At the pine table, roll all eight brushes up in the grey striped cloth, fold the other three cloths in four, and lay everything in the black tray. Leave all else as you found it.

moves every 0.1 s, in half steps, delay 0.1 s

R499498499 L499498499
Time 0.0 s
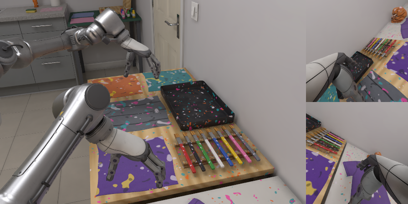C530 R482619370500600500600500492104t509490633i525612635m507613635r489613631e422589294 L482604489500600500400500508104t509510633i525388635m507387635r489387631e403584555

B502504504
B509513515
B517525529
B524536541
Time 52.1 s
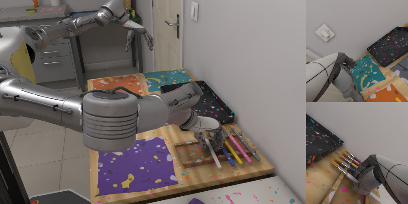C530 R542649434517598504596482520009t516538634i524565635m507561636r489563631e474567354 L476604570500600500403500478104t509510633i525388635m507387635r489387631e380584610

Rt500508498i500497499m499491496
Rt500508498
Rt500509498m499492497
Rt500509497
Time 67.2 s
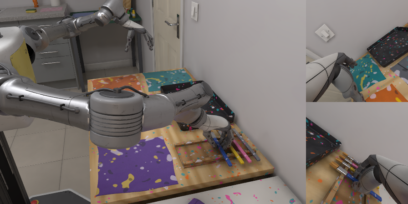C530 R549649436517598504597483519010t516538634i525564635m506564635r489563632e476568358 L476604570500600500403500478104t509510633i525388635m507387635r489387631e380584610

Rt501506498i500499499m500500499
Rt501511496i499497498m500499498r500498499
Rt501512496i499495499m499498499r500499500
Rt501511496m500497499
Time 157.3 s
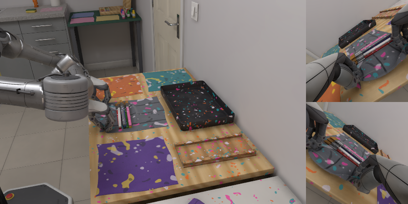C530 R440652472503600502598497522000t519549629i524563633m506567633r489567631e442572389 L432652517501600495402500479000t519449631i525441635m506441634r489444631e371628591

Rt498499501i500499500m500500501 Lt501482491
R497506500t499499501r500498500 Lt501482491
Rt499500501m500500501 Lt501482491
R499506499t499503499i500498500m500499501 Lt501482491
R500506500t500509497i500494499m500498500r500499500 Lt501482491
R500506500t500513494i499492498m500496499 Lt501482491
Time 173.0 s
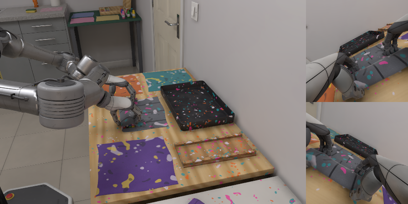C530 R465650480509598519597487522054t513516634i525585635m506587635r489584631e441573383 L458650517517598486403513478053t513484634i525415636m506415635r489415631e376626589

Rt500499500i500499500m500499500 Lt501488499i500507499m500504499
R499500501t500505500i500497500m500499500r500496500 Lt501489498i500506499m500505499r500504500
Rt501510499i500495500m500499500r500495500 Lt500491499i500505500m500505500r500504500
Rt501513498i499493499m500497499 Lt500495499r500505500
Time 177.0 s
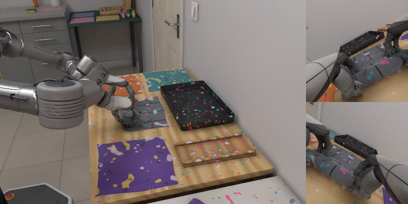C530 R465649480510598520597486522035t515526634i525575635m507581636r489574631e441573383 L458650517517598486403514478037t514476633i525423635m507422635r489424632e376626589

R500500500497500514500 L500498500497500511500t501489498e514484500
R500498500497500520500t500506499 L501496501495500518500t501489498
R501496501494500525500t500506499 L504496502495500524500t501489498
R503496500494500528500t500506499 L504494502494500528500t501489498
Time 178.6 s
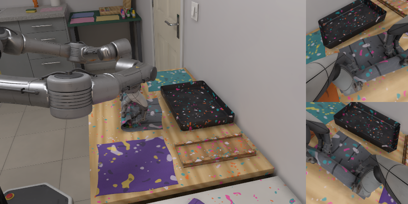C530 R467646481444583505582554519023t516534633i525570635m507575635r489572631e443573393 L460646517452583472417447482022t516466633i524430634m507427635r489426631e394610582

R507498502494500528500t500501500m500498500 L507496502494500528500t499497500
R508498500492500530500t499498501i500500501 L508496503495500530500t499500500i500501500e532470470
R507498502494500528500t499497501i500501501m500500501 L507496502495500530500t499502501m500502500e533460471
R506498503495500527500 L507496502495500527500t499503501i500500501e533452474
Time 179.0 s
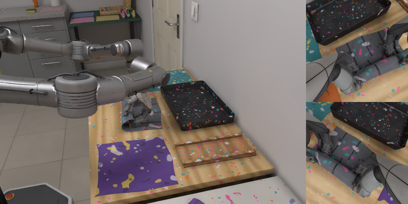C530 R468645481428569501568571515019t516535633i525568634m507572635r489571631e445577401 L461645517435569468431429485018t516464633i525430634m507429635r489426631e400605576

R504498502497500523500m500499500 L504496502495500521500t499503501r500499500e527460477
R501498501497500517500 L504496502497500514500
R500498500497500508500t499496501i500504500m500501500r500502500 L500498500498500507500m500501500e515484483
L497498500500500503500
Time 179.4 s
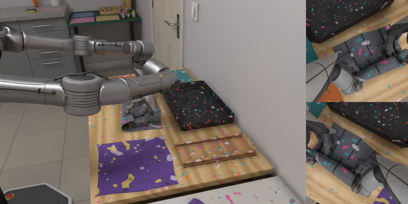C530 R469644482417556500555582513021t516533634i525569635m507571635r489571631e445580409 L463644518425557466444418488021t516468634i525430635m507430635r489426631e405598572

Lt500501500r500499500
R497498500500500500500
hold
hold
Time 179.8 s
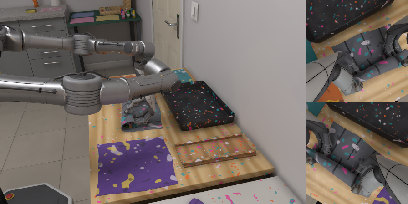C530 R469644481416555499554583512027t515529635i525573635m507573635r489573631e445581410 L463644518424555466445417488022t515469634i525430636m507430635r489425631e406596572

Lr500499500
hold
hold
Rt501503500i500498500m500498500r500498500 Lt500497500i500501500m500502500
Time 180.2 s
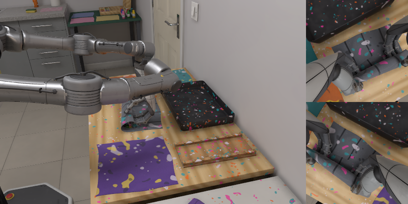C530 R469644482416555499554583512027t515529635i525573635m507573635r489573631e445581410 L463644518424556466445417488023t515469634i525430636m507430635r489424631e406596572

Rt500502500i500501500m499500500r500496500 Lt500493499i500504499m500503500
Rt501507499i500498500m500499500 Lt501489497i499506498m500504499r500501500
Rt500501500m500498500r500499500 Lt501491498
Rt500501500i500501500m500499500r500498500 Lt500493499
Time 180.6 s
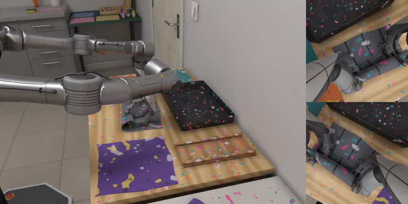C530 R469644481416555499554583512024t515532634i525572635m506572635r489570631e445581410 L463644518424556466445417488018t516466633i525431635m507432635r489424631e406596572

Rt500504499i500498500m500498500r500497500 Lt500495499i500504499
Rt501510497i500496499m500497499 Lt500495499
Rt501510497i500494499 Lt500496499
Rt500509498m500497499r500499500 Lt500494498i500505499
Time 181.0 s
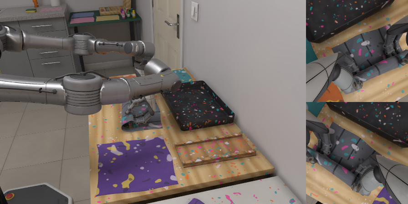C530 R469644481416555499554583512017t516537633i525570635m507570635r489567631e445581410 L463644518424556466445417488017t516465634i525431635m507432635r489425631e406596572

Rt500508498 Lt500492498i499506499m499504499r500501500
Rt500508498i499498499r500498500 Lt500492498
Rt500508497i499497499m500498499r500497500 Lt500492498
Rt500508498m500498500 Lt500492497m500505498
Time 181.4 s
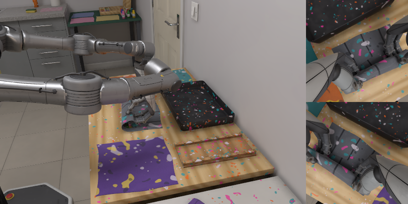C530 R469644482416555499554583512013t517538633i525567635m507568634r489568632e445581410 L463644518424556466445417488016t516464633i524432635m506431636r489425631e406596572

Rt500506498m500499500 Lt500492498i500506498
Rt500503499i500499500 Lt500492498
Rt500503499 Lt500492498r500501500
Rt500504499 Lt500492498
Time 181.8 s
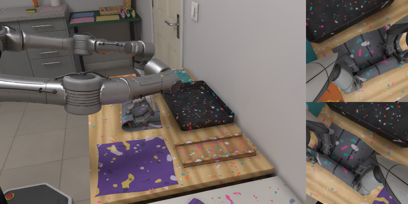C530 R469644481416555499554583512012t517539633i524567634m507567634r489567632e445581410 L463644518424556466445417488016t516464633i525432635m506432635r489426631e406596572

Rt500504499 Lt500492498
Rt500504499 Lt500492498
Rt500504499 Lt500492498
R496496498500500494500t500504499 L496496498500500494500t500492498
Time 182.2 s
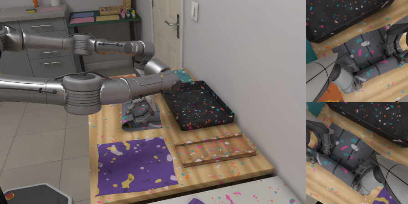C530 R469644481416555499554583512012t517538633i524567634m507567634r489566632e445581410 L463644518424556466445417488016t516464633i525433635m506432635r489427631e406596572

R493496498503500489500t500504499 L494494500503500489500t500492498
R492494497503500480500t500504499 L492492500505500482500t500492498
R492492497505500473500t500504499 L490492498505500476500t500492498
R489492497506500469500t500504499 L489490497505498470500t500492498
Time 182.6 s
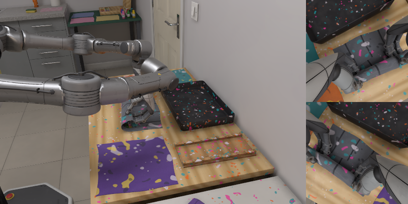C530 R469644481421561500560579514012t517538633i524567634m507567634r489566632e445579406 L462644518429562467439422486016t516464634i525433635m506432635r489427631e404597575

R487492498506502466500t500504499r500498499 L487490498506498466500t500492498
R486490497508502462500t500504499 L486490497506500463500t500492498
R486490497508500462500t500504499 L486492497506500463500t500491498
R486492497508500465500t500504499 L486494497506500466500t500491498
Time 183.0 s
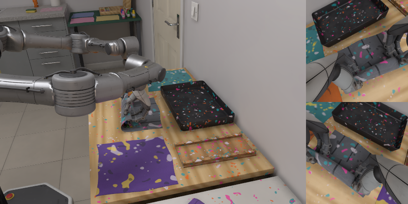C530 R467643481438579504578560517012t517539633i524566634m507567634r489566632e444572395 L461643517446579470422440483016t516464634i525433635m506432635r489427631e398598584

R487496498508500468500t500504499 L486496497508500468500t500491498
R486496497508500468500t500504499i500499500 L486496497506500469500t500491497i499506498
R485496495506500466500t499496501i501503501m500501501r500501500 L484498498505500468500t501491497
R482498495506500466500i501500501m500498501 L483498497506500466500t501491497
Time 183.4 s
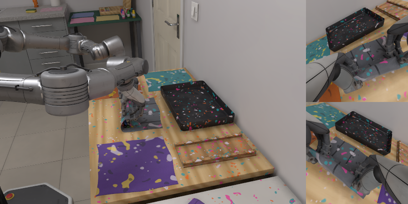C530 R466643481460591509590538520010t517541633i524566634m507567634r489565631e442567388 L459642517467591475410462480016t516464634i525433635m506432635r489427631e392601590

R480500497506500466500t499497501i500502501m500501501r500499500 L480500497508500465500t500495499m500502500
R482498495506500466500t500504499i499498499m500499499 L482498495508500465500t499499500i500503500
R483498497506500466500t501510498i499495499m500498499r500497500 L482500495506500466500m500501500
R483500497506500469500t501510497i500495498 L483500497505500470500t499499500m500501500e477524508
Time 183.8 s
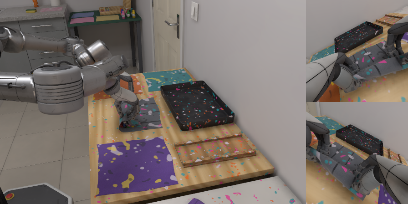C530 R463643480487598515597510522011t517540633i524567635m507566635r489564631e441564383 L457642516495598481403491478009t517460633i525434635m506436634r489427631e385608594

R486500497505500473500t500507498 L486502497505500476500t500497499i499504499m500502500e481520507
R490500498502500482500t500503499i500498500 L490500498503500483500t500499500i500503499m500501500e487514504
R493500498502500490500t499501500i500499500 L492500497502500490500t500498500m500501500
Rt499500500i500500501 L496500498500500494500t500498500i500503499
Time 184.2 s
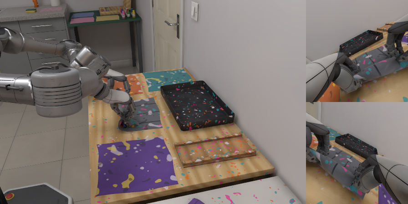C530 R462643480502598518597494522002t518546632i524563634m507565634r489562631e440565383 L455643516510598484403506478009t517461633i524435635m506436635r489427631e382610595

Rt499499501r500499500 Lt500497499m500501500
Rt499494502i500503501m500501501 Lt500496499i499504499
Lt500496499m500502500
Rr500499500 Lt500497499i500503499
